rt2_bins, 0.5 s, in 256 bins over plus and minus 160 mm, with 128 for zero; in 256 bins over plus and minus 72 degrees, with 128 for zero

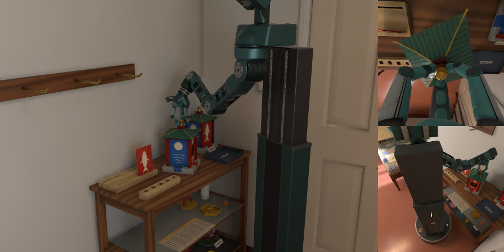R 112 -531 255, 0 0 -100, -100 8 0, 20, tips 0 -19 151, 17 10 151, -14 8 150. Base. Camera 1048 1234 782, -47 -84 -26, -87 49 -1

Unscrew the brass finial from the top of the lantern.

0 128 128 128 128 128 76 218 128 125 129 132 130 130 125 130 129 128 128 128
